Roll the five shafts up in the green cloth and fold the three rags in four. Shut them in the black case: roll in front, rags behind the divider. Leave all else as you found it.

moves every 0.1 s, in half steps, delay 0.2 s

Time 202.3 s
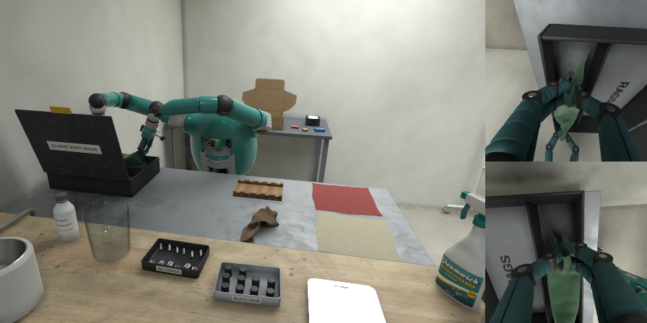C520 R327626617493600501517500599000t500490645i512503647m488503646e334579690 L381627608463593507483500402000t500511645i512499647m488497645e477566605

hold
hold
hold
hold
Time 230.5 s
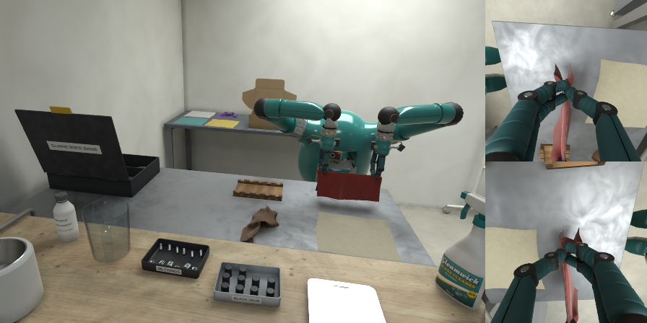C520 R584616546500600500517500598000t500492645i512505646m488505646e523564590 L635617538500600500483500401000t500507646i512495647m488494647e707558560

hold
hold
R502500522 L505502519
R505502542 L508502542
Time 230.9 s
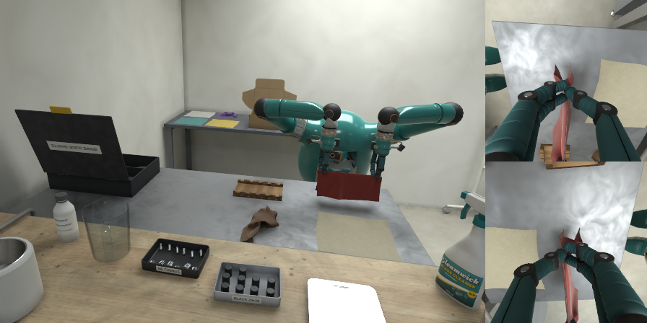C520 R584616546500600500517500598000t500492645i512505646m488505646e523564590 L635617538500600500483500401000t500507646i512495647m488494647e707558560

R509502557 L510500558
R511502563 L511502563e519486518
R508502562e484488522 L511504560
R508504559e489484521 L511504560
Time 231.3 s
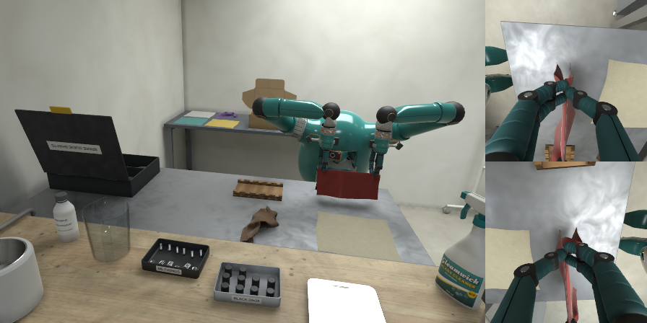C520 R585617555500600499517501598000t500492645i512505646m488505646e520563593 L636617547500600500483500401000t500507646i512495647m488494647e711556562

R510504561 L510504561
R509508564 L511506563
R508508559 L511508560
R508508555 L510510555
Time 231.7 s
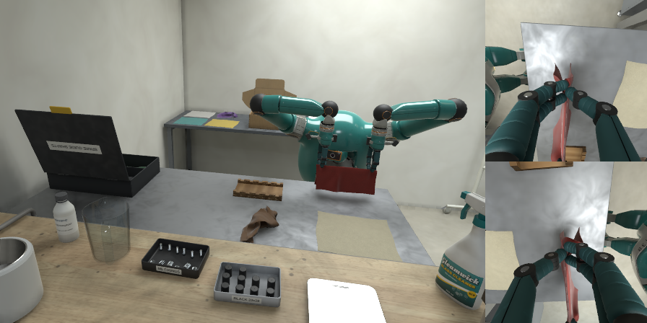C520 R588618569500600499517501598000t500492645i512505646m488505646e518561597 L639618560500600500483500401000t500507646i512495647m488494647e714554565

R506510543 L508510542
R505512529 L504510528
R501516507503500500500 L501514507503500500500
R497518492506500501500 L499518493504502499500
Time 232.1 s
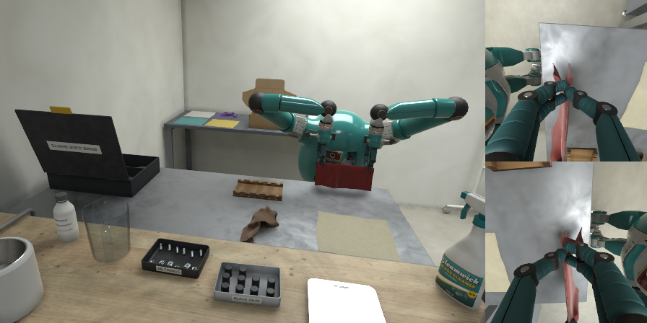C520 R589620579500600499517501598000t500492645i512505646m488505646e517560599 L641620571500600500483500401000t500507646i512495647m488494647e715553566

R495520481509500498500 L497520480507500499500
R496520475509500498500 L497520474509500498500
R495520474509500498500 L496520472510500497500
R495518474509500498500 L496520472510500497500e490510487
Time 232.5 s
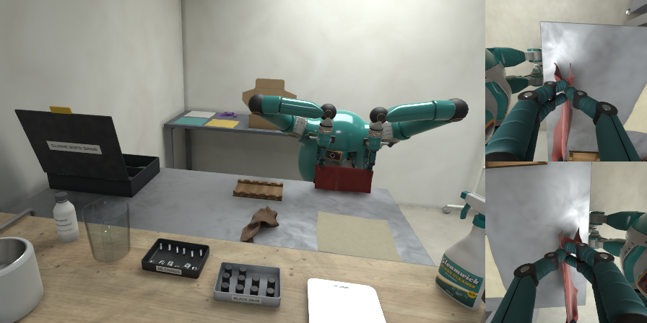C520 R589623577501600504517496598000t500492645i512505646m488505646e517563596 L640624569500600504483504402000t500507646i512495647m488494647e714556564

R495518471509500498500 L496518472509500498500
R494520469512500499500 L497518470509500498500
R494522467512500499500 L496520465512500499500
R494520467512500499500 L496520465512500499500
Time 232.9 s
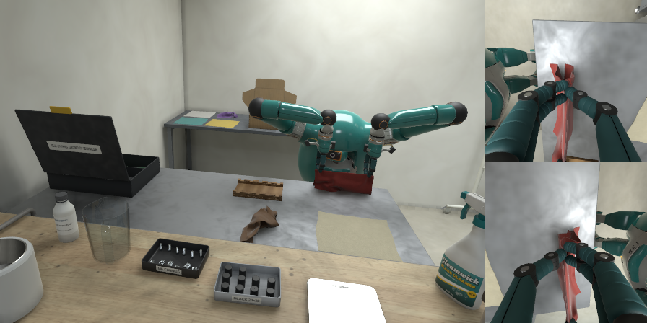C520 R588627571502599511517489598000t500492645i512505646m488505646e518567593 L639628563502599511483511402000t500507646i512495647m488494647e712559561

R494520467512500499500 L495520468510500497500
R494520469512500499500 L495522468510500497500
R494522469510500497500 L495522468512500499500
R494522469510500497500e515512483 L497522470512500499500
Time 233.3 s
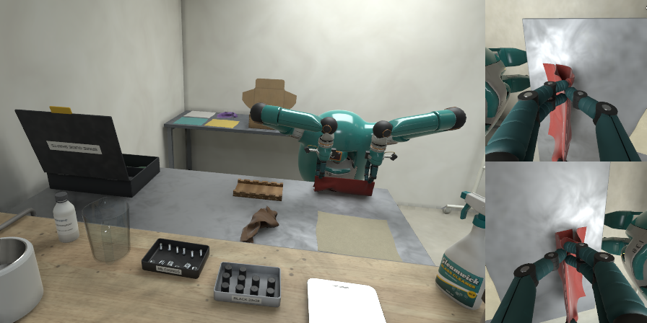C520 R587632564503598520517480596000t500492645i512505646m488505646e520572589 L638632556504598520483520403000t500507646i512495647m488494647e709564557

R494524469510500500500e515512483 L497524470512500499500
R495524471510500500500 L497524470510500497500
R495524471512500499500 L497524470510500497500
R495524471510500497500 L495524471512500499500
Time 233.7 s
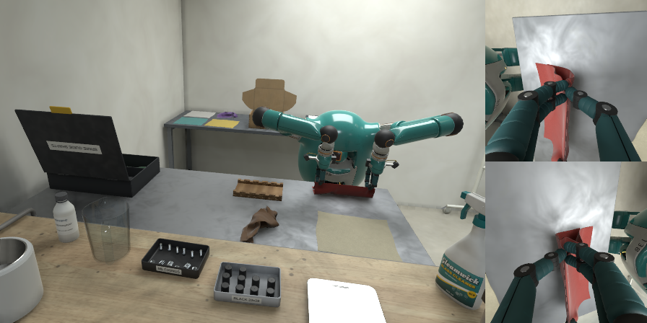C520 R586637558505596528517472594000t500492645i512505646m488505646e523575585 L637637550505596528483529406000t500507646i512495647m488494647e705569553

R493524472509500498500 L496522472510500500500
R496520475509500498500 L496520475509500498500
R497518477509500498500 L497518477508500497500
R496518478507500499500 L498518478506500498500
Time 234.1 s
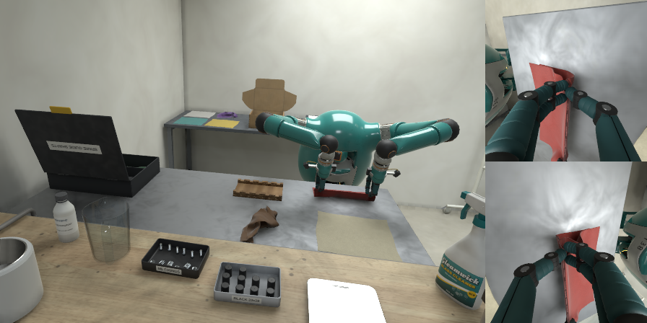C520 R585642552506593536516464592000t500492645i512505646m488505646e527580581 L636642544506593536484537408000t500507646i512495647m488494647e700574550

R495514481506500501500 L497514480506500501500
R497510487504500499500 L499512486504500499500
R498506491 L499506493
L500502497502500499500
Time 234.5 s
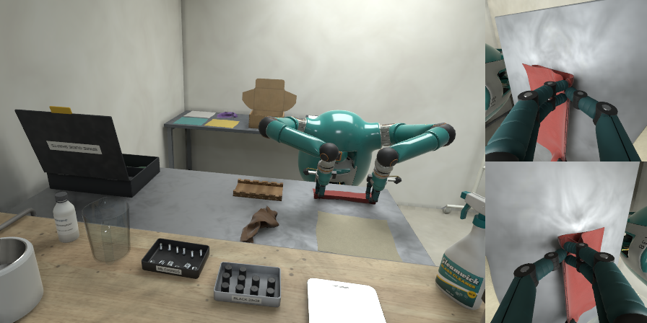C520 R584645548507591541516459590000t500492645i512505646m488505646e530583578 L635645540507591541484542410000t500507646i512495647m488494647e697578549

hold
hold
L500500500
Lt500493497
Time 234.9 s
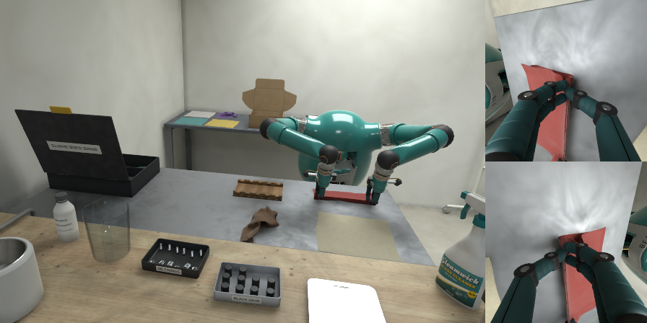C520 R584645547507591541516458589000t500492645i512505646m488505646e530584578 L635646539507590542484543411000t500507646i512495647m488494647e696578549

Rt500501498i500502499m500501499 L500500500498500501500t500499498i500499499m500500499
R499498498t500489500i500513500m500513500 L500498497t500511500i500487500m500488500
R499496498498500501500t500481500i500521500m500520500 L500496497497500500500t500519500i500480500m500480500
R500496497t500482501i500519501m500519501 L499496498497500500500t500519500i500481500m500481500
R500496497496500501500 L499496498496500501500t500511500i500488500m500488500
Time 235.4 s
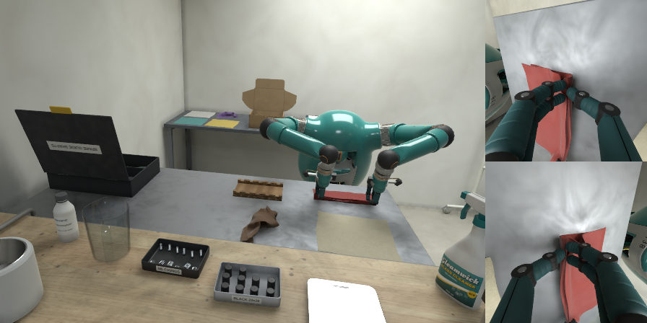C520 R584645547507591541516459590015t500483645i512515646m488515646e530583578 L635646539507591541484542410014t500516645i512485646m488485647e696578549

R500498497m500505500 L499496496496500501500
R500496497496500501500 L499496496496500501500
R499494496494500499500 L499494496496500501500
R498490491491500502500 L499490493493500501500
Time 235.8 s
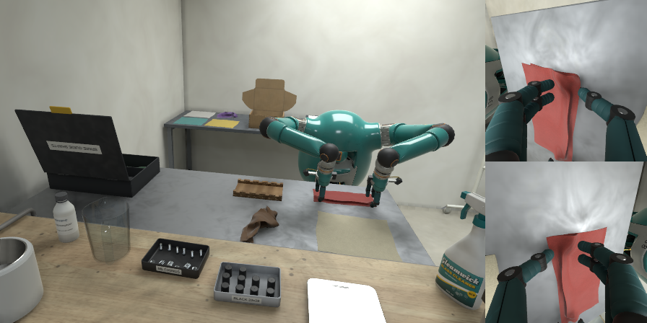C520 R584645546507592539516461591037t500472646i512526647m488526647e530583578 L635645538507592538484539409036t500527645i512474646m488474647e697577549

R499486488488500501500 L499486488488500501500
R499480486487500503500 L497480487487500503500e503478508
R498476484484500502500 L498476484485500504500e507476509
R496472485484500502500 L498472484484500502500e505476509
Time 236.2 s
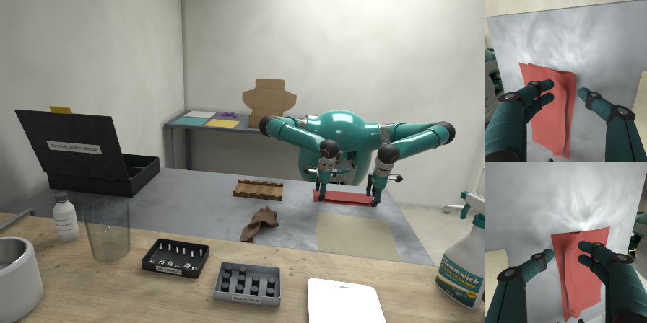C520 R583641543505595531516469594037t500472646i512526647m488526647e529580579 L635642535506595531484532407037t500527645i512474646m488474647e698574550

R496468485484500502500 L496468485484500502500
R498464484484500502500 L496462485484500502500
R498460484484500502500 L498460484482500504500
R498456484482500504500 L498458484482500504500
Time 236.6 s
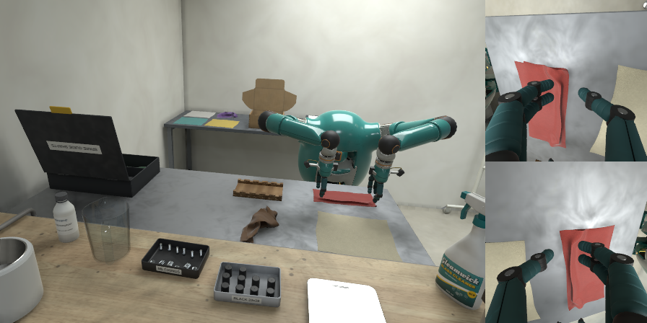C520 R582635540504598519517480597037t500472646i512526647m488526647e528575581 L634635532504598520483520404037t500527645i512474646m488474647e699569552

R498456484482500504500 L498456484484500502500
R498458484485500504500 L497456487484500502500
R497460487487500503500 L497460487485500504500
R499466488488500501500 L499466488488500501500
